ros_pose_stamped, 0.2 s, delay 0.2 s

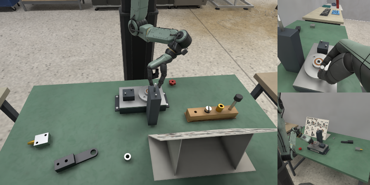R 435 9 108, 50 -9 -86, -18 -98 0, 3, tips 19 41 149, 21 71 150, 8 54 76, -14 51 68. Base. Camera 993 -177 677, -67 12 -73, 15 99 2
pose: {position: {x: 0.4348, y: 0.0095, z: 0.1081}, orientation: {x: 0.961, y: -0.086, z: 0.262, w: 0.021}}
gripper: {position: 0.0027}
thumb: {thumb_x: 0.0192, thumb_y: 0.0408, thumb_z: 0.1487}
index: {index_x: 0.0213, index_y: 0.0715, index_z: 0.1505}
middle: {middle_x: 0.0081, middle_y: 0.0537, middle_z: 0.0756}
ring: {ring_x: -0.0135, ring_y: 0.0513, ring_z: 0.0678}
base: {forward: 0.0000, left: 0.0000, turn_left: 0.000}

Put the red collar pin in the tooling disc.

pose: {position: {x: 0.4349, y: 0.0095, z: 0.1087}, orientation: {x: 0.961, y: -0.086, z: 0.262, w: 0.021}}
gripper: {position: 0.0152}
thumb: {thumb_x: 0.0191, thumb_y: 0.0320, thumb_z: 0.1487}
index: {index_x: 0.0203, index_y: 0.0802, index_z: 0.1505}
middle: {middle_x: 0.0081, middle_y: 0.0532, middle_z: 0.0812}
ring: {ring_x: -0.0135, ring_y: 0.0498, ring_z: 0.0733}
